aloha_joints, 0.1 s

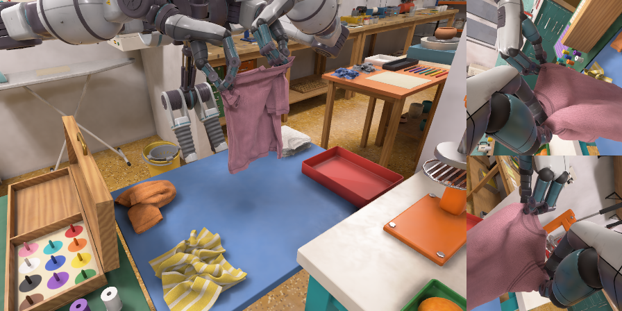R joints 118 72 -88 113 83 -40 -9, 743 -289 389, 44 0 -90, 59 75 29, 0, tips 18 54 151, 25 71 155, 6 63 152. L joints 95 22 -55 105 58 -74 -18, 747 -115 410, 54 1 -84, -15 98 -8, 0, tips 21 -50 151, 25 -71 154, 6 -67 153. Torso joints 484. Base. Camera 1302 -621 585, -73 46 -51, 55 83 -5
[1.665, 0.380, -0.961, 1.838, 1.012, -1.290, -0.322, 0.00, 0.021, -0.050, 0.151, 0.025, -0.071, 0.154, 0.006, -0.067, 0.153, 2.065, 1.254, -1.534, 1.976, 1.452, -0.702, -0.162, 0.00, 0.018, 0.054, 0.151, 0.025, 0.071, 0.155, 0.006, 0.063, 0.152, 0.484, 0.000, 0.000, 0.000]

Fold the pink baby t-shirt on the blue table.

[1.664, 0.352, -0.971, 1.784, 0.985, -1.253, -0.350, 0.00, 0.026, -0.080, 0.138, 0.029, -0.048, 0.145, 0.006, -0.059, 0.149, 2.047, 1.243, -1.527, 1.922, 1.482, -0.676, -0.240, 0.00, 0.025, 0.083, 0.137, 0.029, 0.045, 0.144, 0.007, 0.056, 0.148, 0.484, 0.000, 0.000, 0.000]
